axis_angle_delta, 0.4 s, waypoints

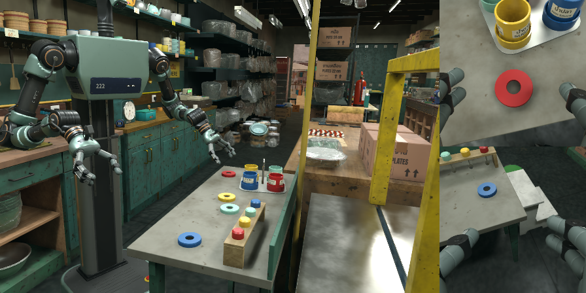R 521 -271 165, 81 12 -58, 14 -99 0, 74, tips 0 -46 146, 12 45 146, -12 45 147. L 414 365 82, 64 19 -74, 19 -98 -9, 105, tips 0 61 146, 12 -60 147, -12 -61 146. Base. Camera 1362 -679 461, -67 71 -23, 72 69 3

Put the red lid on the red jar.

right position: 0.0 0.0 0.0; gripper: 7.5; thumb: 0.0 -0.1 0.0; index: 0.0 0.0 0.0
left position: 0.3 0.1 -0.9; rotation: -0.64 0.65 -0.41 0.2; gripper: 9.2; thumb: 0.0 -1.0 0.0; index: 0.0 0.8 0.0; middle: 0.0 0.9 0.0
base: 0.0 0.0 0.0
